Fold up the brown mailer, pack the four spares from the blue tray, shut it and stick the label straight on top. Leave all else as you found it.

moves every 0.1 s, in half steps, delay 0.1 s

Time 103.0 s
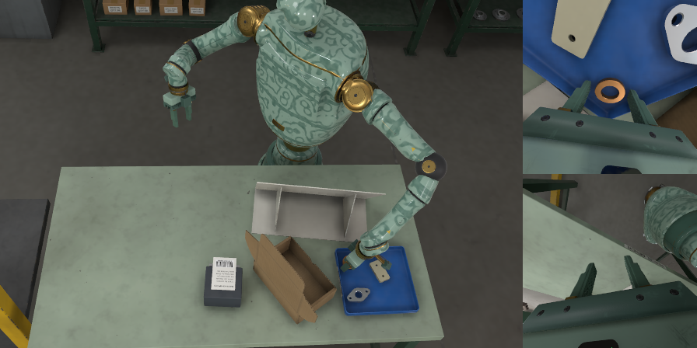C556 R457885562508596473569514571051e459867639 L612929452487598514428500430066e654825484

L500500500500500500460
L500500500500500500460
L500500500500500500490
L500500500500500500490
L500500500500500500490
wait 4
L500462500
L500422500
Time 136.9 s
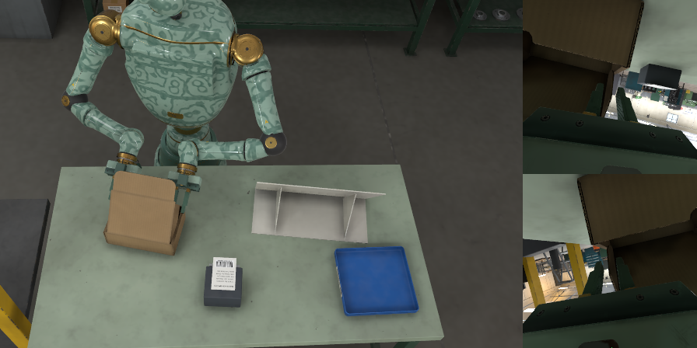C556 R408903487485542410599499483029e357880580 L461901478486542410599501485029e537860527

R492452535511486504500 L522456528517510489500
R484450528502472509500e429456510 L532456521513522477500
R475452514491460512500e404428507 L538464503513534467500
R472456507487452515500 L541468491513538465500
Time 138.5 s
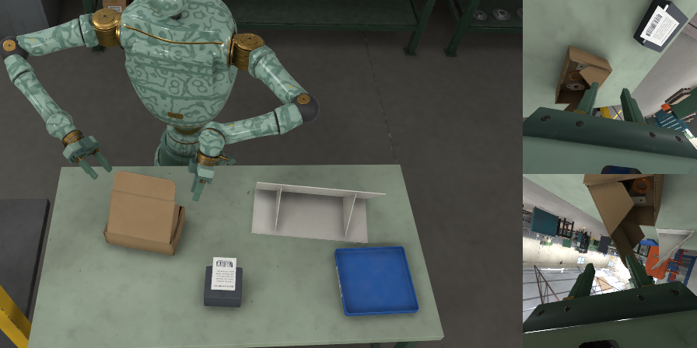C556 R402871492573535441541546579064e320823578 L476871476475587458514461409044e557811522

R517478492488454517500 L489464493509542473500
R510486497491470512500 L495478497505526481500
R504494499498488504500 L499492498502510493500
hold
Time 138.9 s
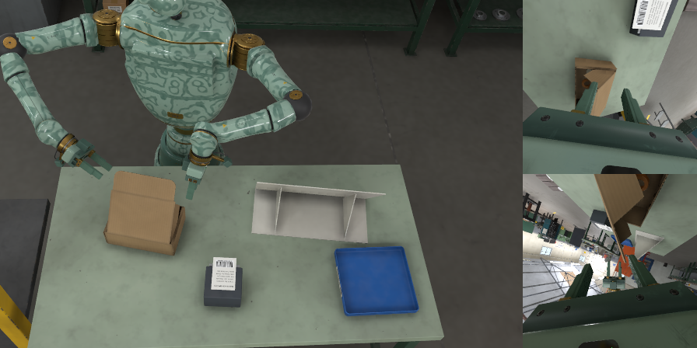C556 R404868491583539460514555582064e324810568 L474865474481593469485466407044e550804519

hold
R520526512485500504497
R539552520472500507486
R551550503480500503500
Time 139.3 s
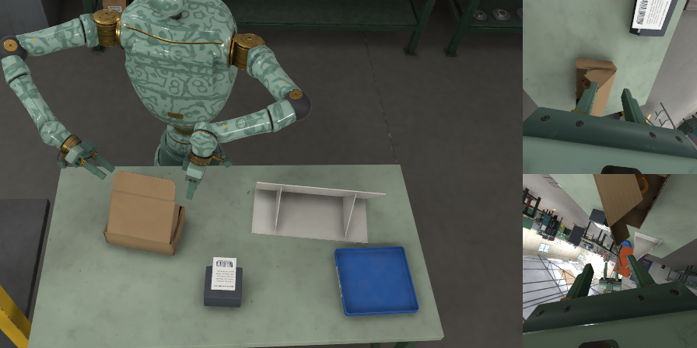C556 R408872493583538458512560579051e324813567 L474865474481593469485466407044e550804519

R553534484491500502460
R538518483498500501460
R513504495500502500479
hold
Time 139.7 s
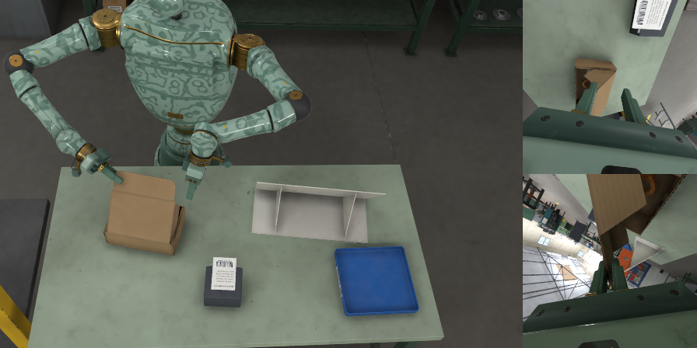C556 R417878490582536456511566575002e327824563 L474865474481593469485466407044e550804519

R498500504497500500500
R501504504481498502500
R501508507464500506500
R500512510448500508500
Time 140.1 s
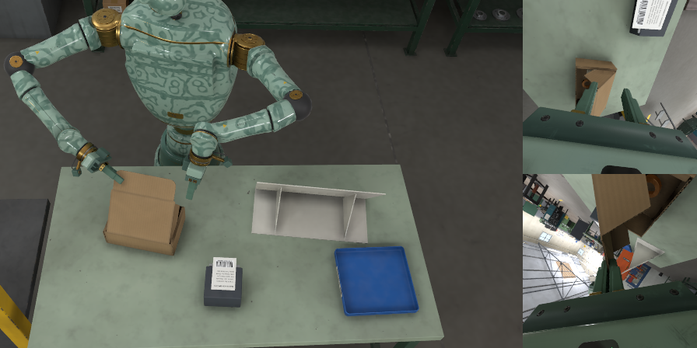C556 R417878491582533453510572568002e327826564 L474865474481593469485466407044e550804519

R500516510435500511500
R499518506425500511500
R498518501420500512500
R497520500417500514500
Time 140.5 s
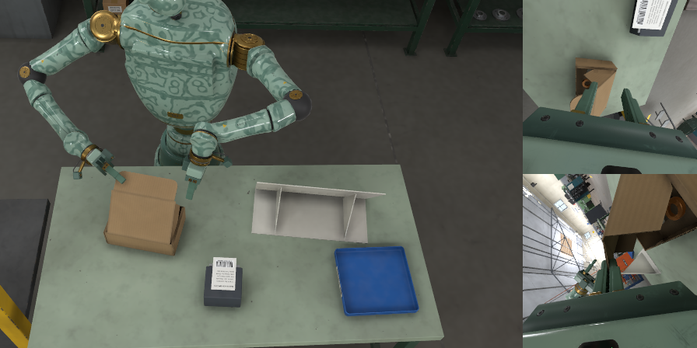C556 R417882493581513442504596527002e328849577 L474865474481593469485466407044e550804519

R496522498417502514500
R496522495423502512500e568582525
R497520492427502511500e565562505 L498498501499500498507
R500514490439504510500e555544490 L477498506498500497500
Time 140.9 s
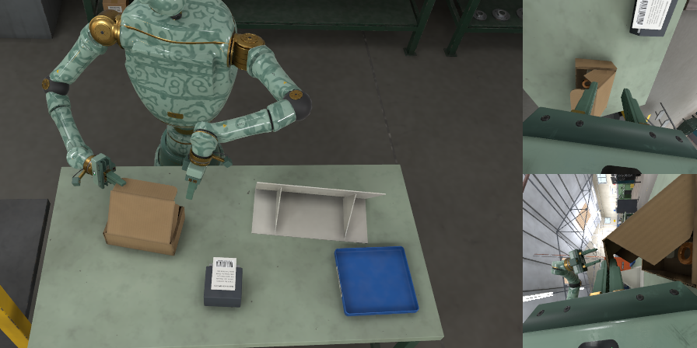C556 R417886492581485443496595469002e341871586 L474865474481593469485466407044e550804519

R500510490452504507524 L443496512496498495515
R499506493469502506500 L417494517494496492500
R499504498488502504512 L405494518494496492508
R484504512507502499500 L400494518494496492500e392470475
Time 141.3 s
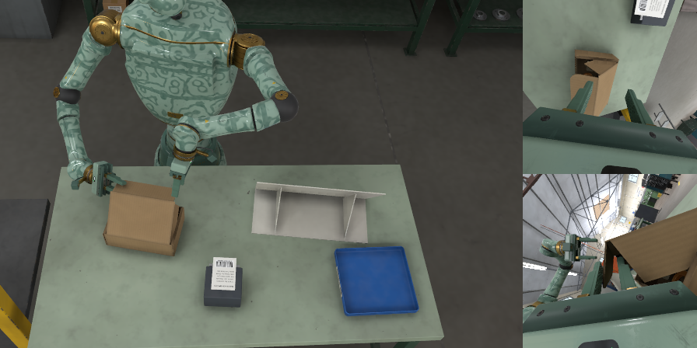C556 R416888491581472449491581442035e350877584 L460865477485593466485463408067e539801514

R461504531522500496500 L400494518494496492507
R437500537533500494500 L406492520493496491500
R425494531541500494495 L416494520494498492500
R425486518543500494500 L445496510495498497500
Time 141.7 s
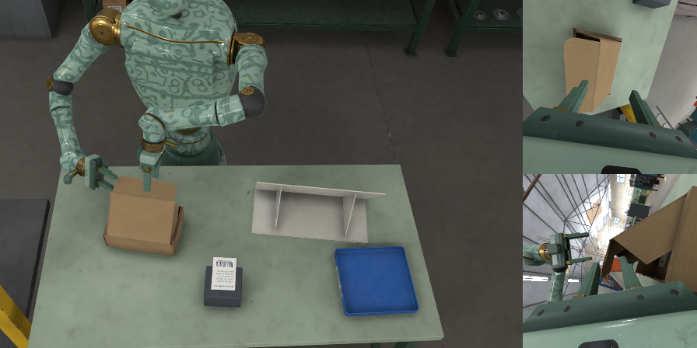C556 R406889496580480444493590458034e343873590 L439863480493592461485460409074e515796511

R431482506545500493504 L478498504
R441490493545504495500 L498498501
R446506484548510500509
R446518479554516504500
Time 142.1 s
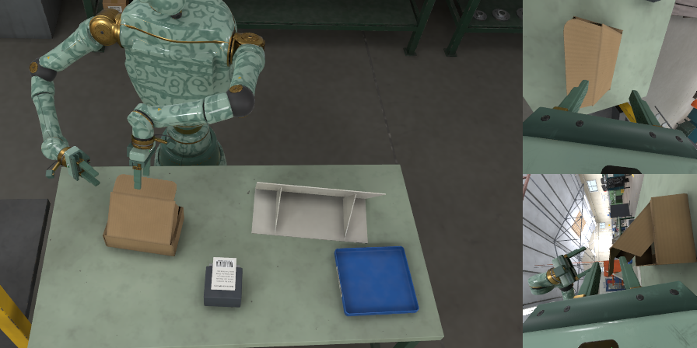C556 R392887497578498438496600491039e330860595 L434863481494591459486459410074e507795511

R443522476558518506506
R446524476558518506500
R453524479558518506505
R465524482559520504500
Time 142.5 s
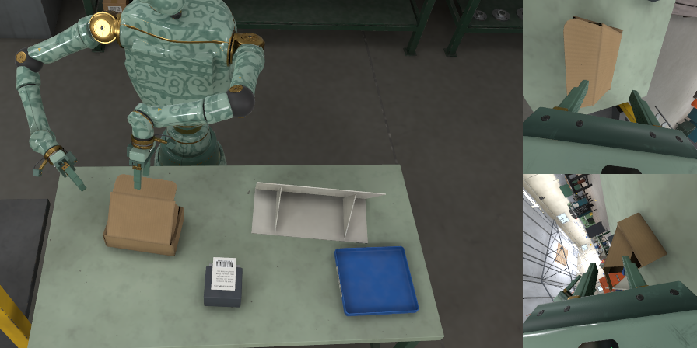C556 R380892492570528434494594534050e323846591 L434863481494591459486459410074e507795511

R480522480559520504505e490422442
R499522483559518504500e503426429
R516522482562518505505e519422411
R535520483562518505500
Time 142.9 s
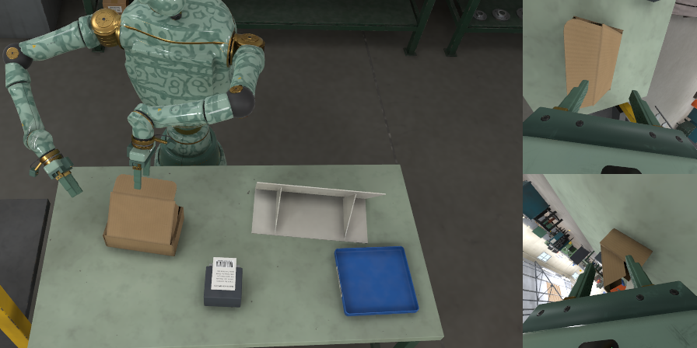C556 R378898487560558445497570571060e321831579 L434863481494591459486459410074e507796511

R547522486561518506505
R557520486562518507500
R567518485562518507505e583458399
R570516489559518507500e581494416
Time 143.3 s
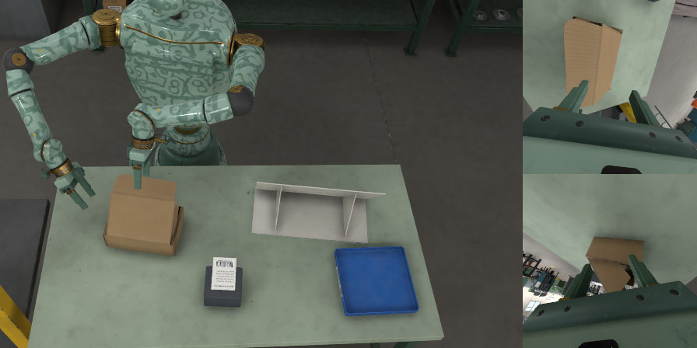C556 R388902484550581469506532595070e332815556 L434863481494591460486459410074e507796511

R567516491555516505500e580512430
R546510494538512503500
R522502498
hold
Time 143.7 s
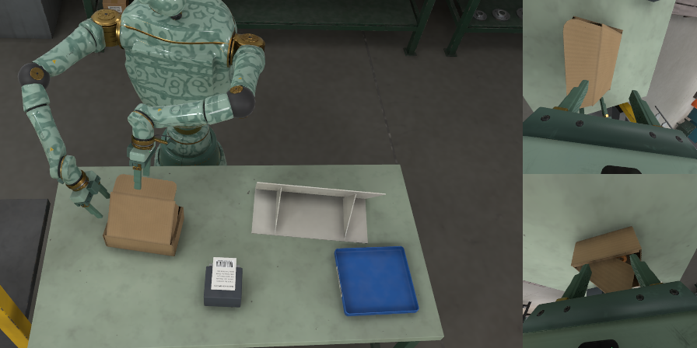C556 R399905482545589493516500599070e348815541 L434863481494591460486459410074e507796511

hold
R510520490500494500500 L499528508500498500500
R521540478500490500500 L498556514500496500500
R521542481 L498566514500494500500
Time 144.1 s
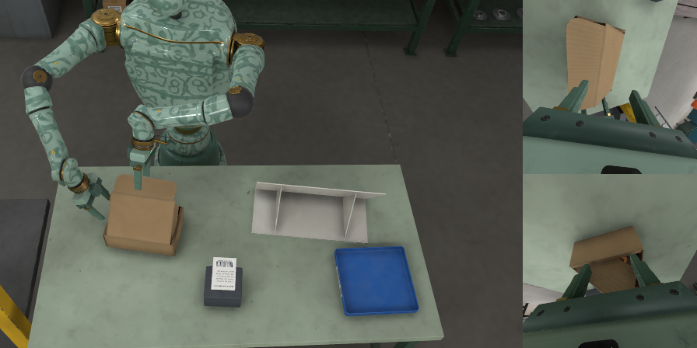C556 R401908481545589494513500599070e350817540 L434867482494591459487459410074e507797511

R511534491 L497566515500494500500
R504518499 L499566524
L500570526
L502576516
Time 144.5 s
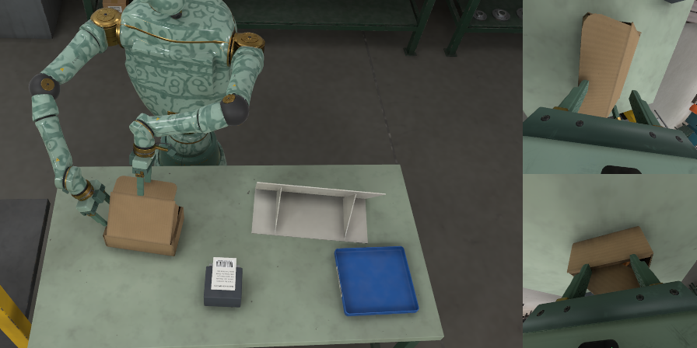C556 R403912479546589495512499599070e355823537 L434882487496591459490459409074e503804510

L502572509
L500552497
L499530483
L499514473
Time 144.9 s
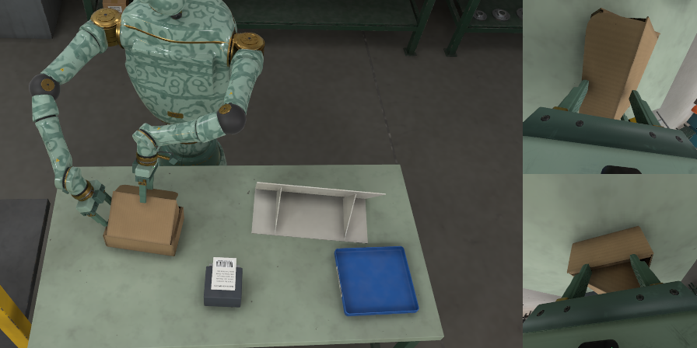C556 R403912479546589496512499599070e355823537 L434895488496591460490459409074e501813509

L497506467498500501494
L497506467
L498510468500500500495
L496518472507500499500
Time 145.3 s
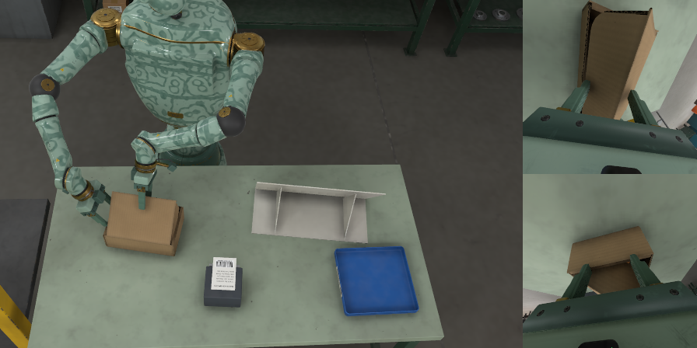C556 R403912479546589496511499599070e355823537 L433897482495591460490460409064e501816509

L497526477513500497491
L499530486512500499500
L499532493510500500505
R503516500 L502530499507500499500
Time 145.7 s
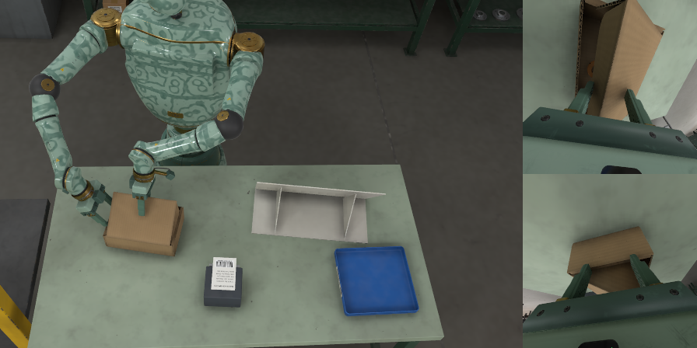C556 R403912479546589495511499599070e355823537 L433902479496594467489467406057e500821509

L501524504506500498504
L503520508507500499500
L502514506510500500500
L502510506516500498500
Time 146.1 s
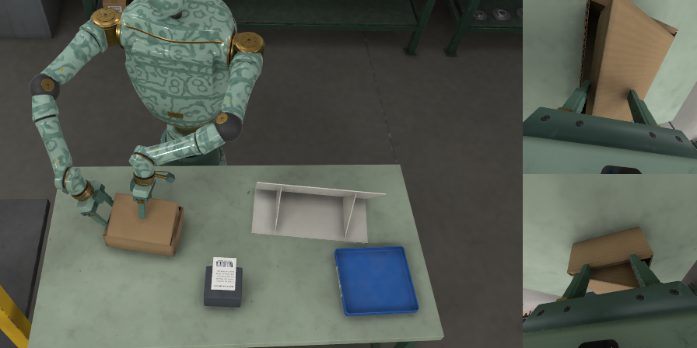C556 R403912479546589495511499599070e355823537 L433906480497596472489472405067e499824510

L501508507523500497515
L501512512526500497500
L502512516526500497504
L502512516526500497500
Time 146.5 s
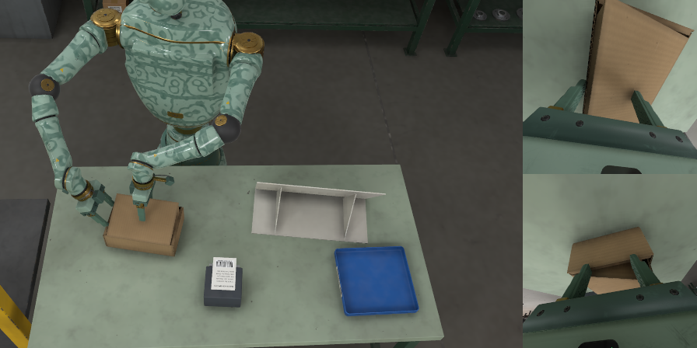C556 R403912479546589496511499599070e355823537 L433907482499599487489487402086e498826510

L501512512525500496500
L501510507526500497500
L501510504526500497500
L501512502519500498500
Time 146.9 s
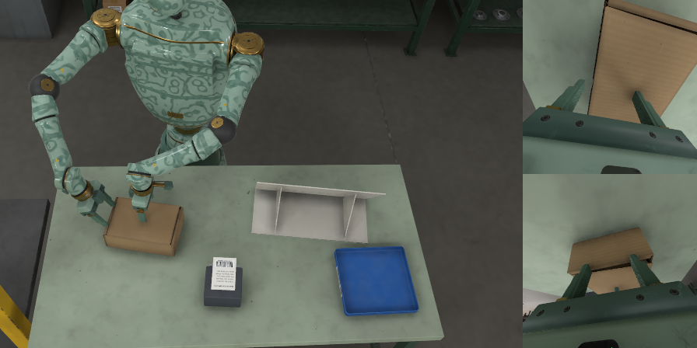C556 R403912479546589496511499599070e355823537 L434909484500600505489505401086e495830512

L501510502512500499500
L501508502
R504514499498500501500 L501506502
L501488502
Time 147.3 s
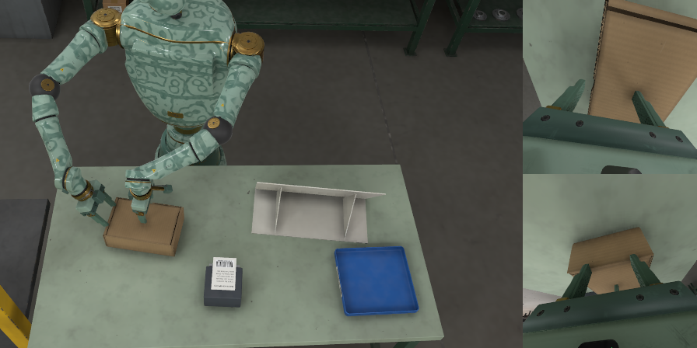C556 R403912479546589496511499599070e355823537 L434910484501599511489511401086e491833513

L501466502e504472492
L500450500
L502450499
L502470499
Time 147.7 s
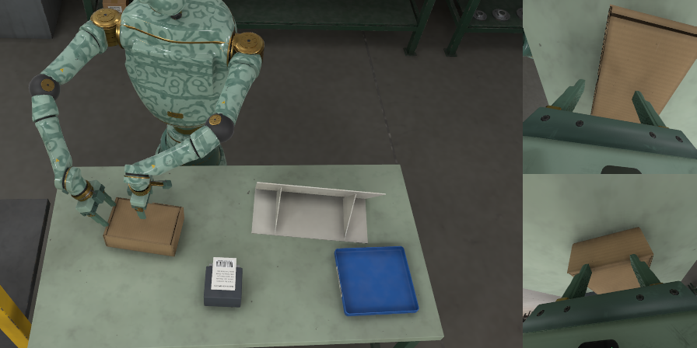C556 R403912479546589496511499599070e355823537 L433902484501599511489512401086e493828512

hold
L499500498
hold
R503510500 L506500495497500500493
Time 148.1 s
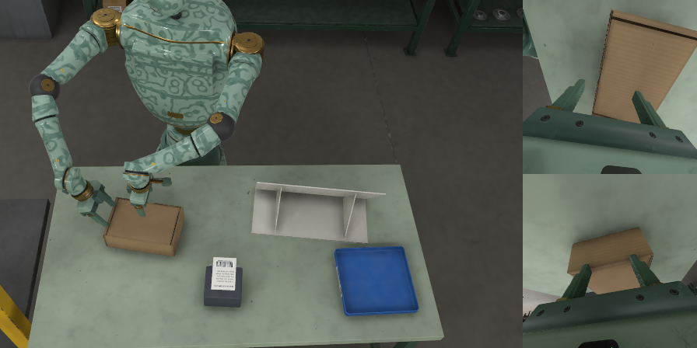C556 R403912479546589496511499599070e355823537 L434900484501599512489512401086e493825511

R493490501 L540504479478496497500
R481464502 L576506461458494495490
R477442503 L605506453444492496500
R477442506 L620504449434490496489
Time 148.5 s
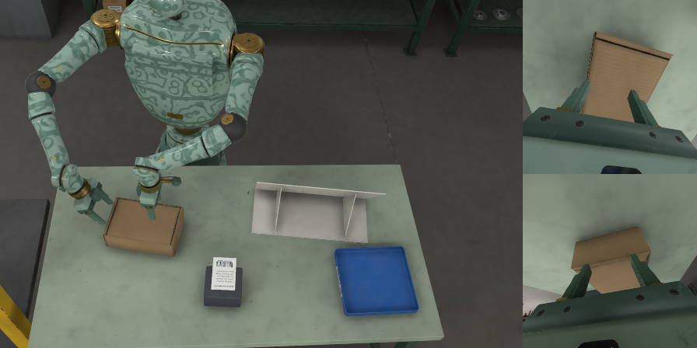C556 R400907478545589495511500599070e353820538 L445901478504599490492490401069e503822509

R485466504 L625504445432490495500
L624502444432490495490
R500500500 L625502443431490496500
L622498445431490496490e583548521
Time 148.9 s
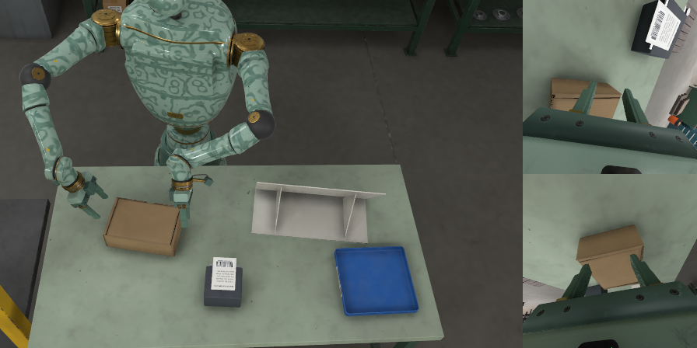C556 R397901479545589495511500599070e349815540 L472902466510582443498443418048e524817509

L623496447429490494500e583572531
L623494449429488494492e576580539
L611492456437490494500
L591494467448492495500
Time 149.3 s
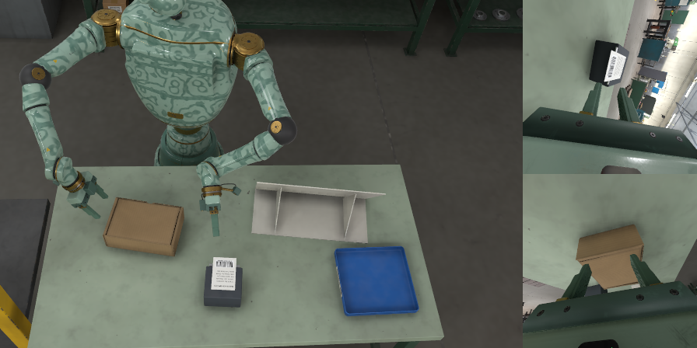C556 R397901479545589495511500599070e349815540 L498901455517544412501410456030e542830515

L556496481466494496500
L521498494
hold
hold
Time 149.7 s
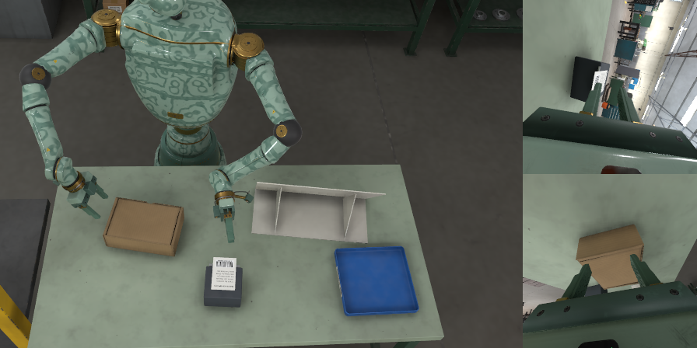C556 R397901479545589495511500599070e349815540 L508900452521525405500403474030e547837519

hold
hold
L495524491
L491548479
L488550469
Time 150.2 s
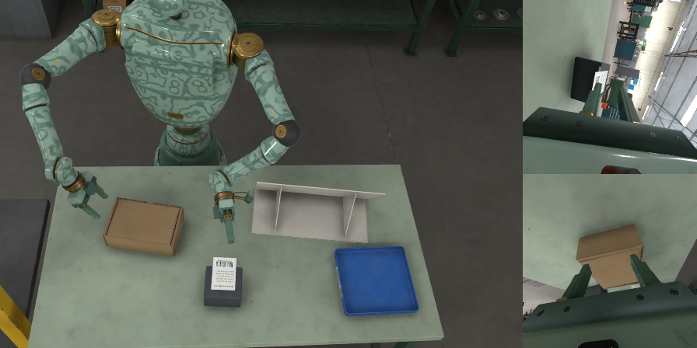C556 R397901479545589495511500599070e349815540 L508902451521525406500403474030e545838519

L486538463
L488520459e469518496
L488508459e479516499
L494502469
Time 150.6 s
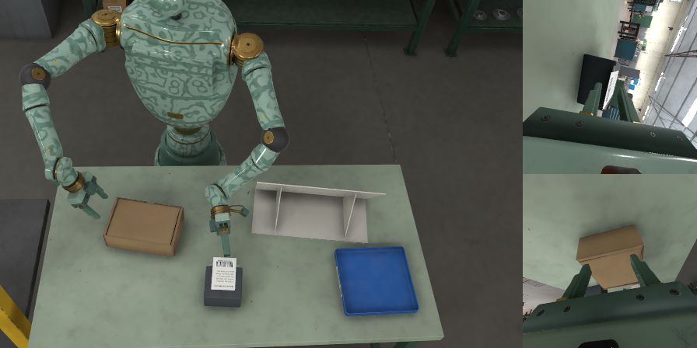C556 R397901479545589495511500599070e349815540 L505910443521525405500403475030e537844518

L495500484
hold
L500498500
L501498502500500500470
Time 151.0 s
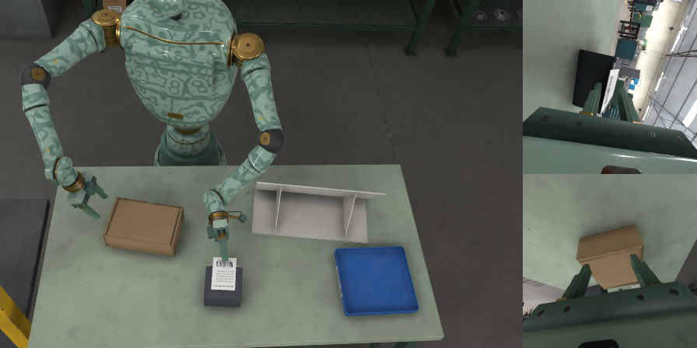C556 R397901479545589495511500599070e349815540 L504911438521525406500403474030e535845517

L500500500
L500500500
hold
L500500500
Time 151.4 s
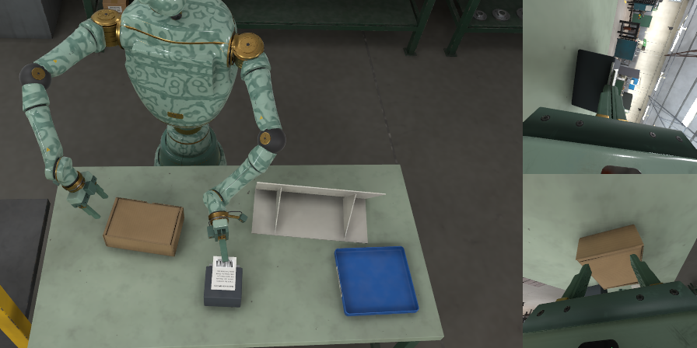C556 R397901479545589495511500599070e349815540 L504910438521525405500403475000e535845517

L500486500
R500498500 L499468496
L501456492
L501454489
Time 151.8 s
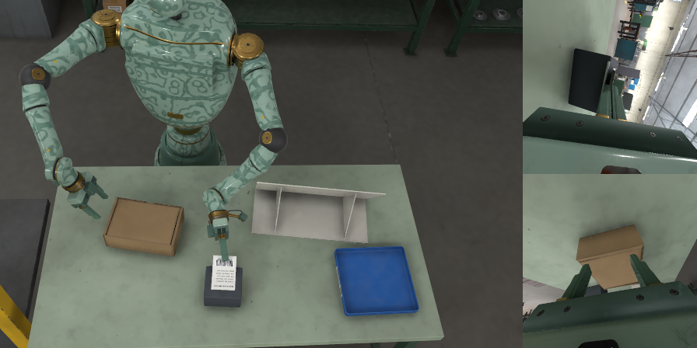C556 R397901479545589495511500599070e349815540 L504907438521525406500403474000e537843517

L500446487
L499436486e515458493
L500434484e516452495
L500440487
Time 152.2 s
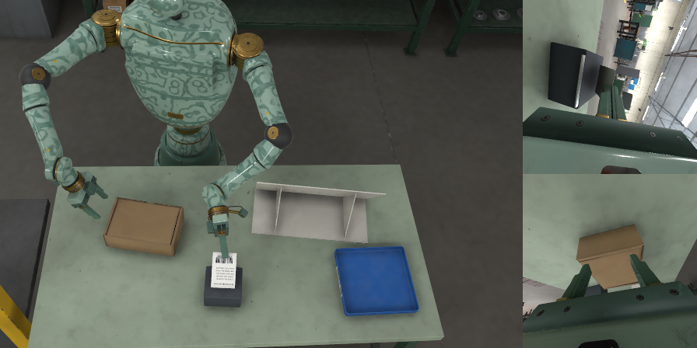C556 R397901479545589495511500599070e349815540 L504896435521525406500403474000e540836516

L499462493
hold
hold
L501500502
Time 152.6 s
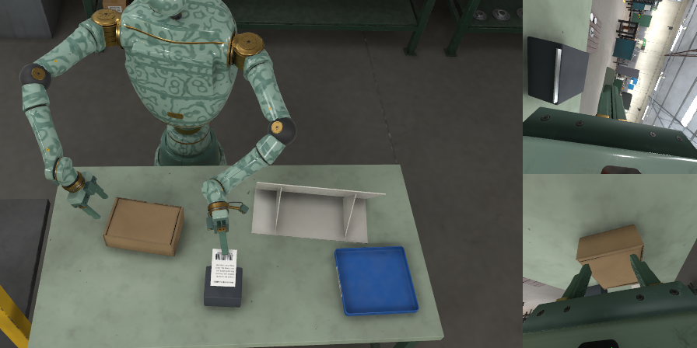C556 R397901479545589495511500599070e349815540 L504887433521525406500403474000e542831516

hold
hold
R517490486495500504483 L467500523502502499500
R537482469491500507460 L433500545503504500500
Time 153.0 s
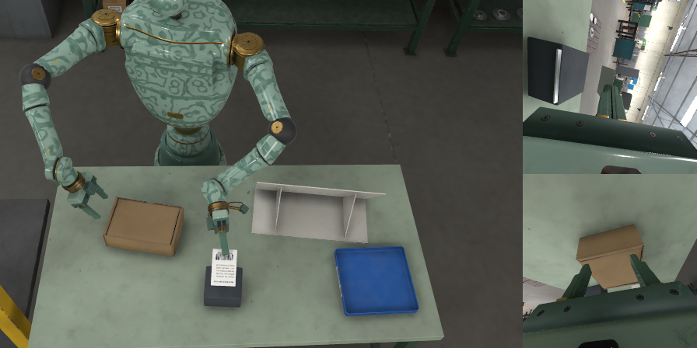C556 R397901479545589495511500599070e349815540 L504888433521525406500403474000e542831516

R554474455487500510460 L412500559504504502500e464514490
R562472449486502511473 L405500564504504499500e456518489
R555474454485502510500 L401500565504504499500e450526491
R544478463486500508500 L399500566504504499500e444530493
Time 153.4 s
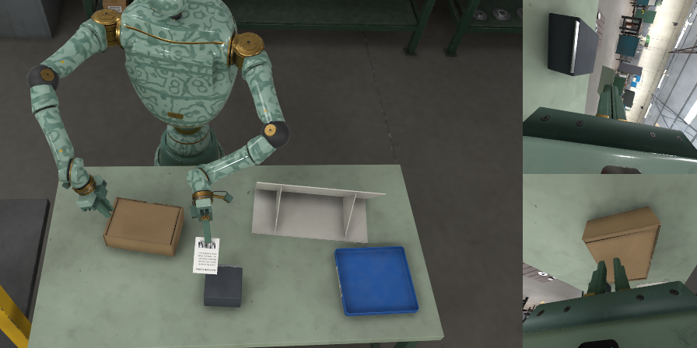C556 R408896470539591487511509599010e358811535 L487888445518528406499404471000e536834514

R524486479 L399500566504504499500e439532497
R508494494 L401498565504504499500e436534499
L401500565506504501500e432536505
L399500566506504501500e426538510
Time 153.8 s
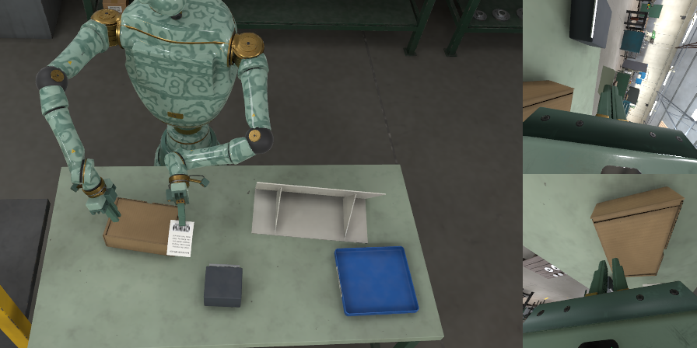C556 R414893465536592482511515598010e365809533 L465888459515532406497405468000e522841513

L404500565503504500500e423538515
L402502566503506500500e421538519
L410504560504504499500e423532522
L424504552504504499500e432524523
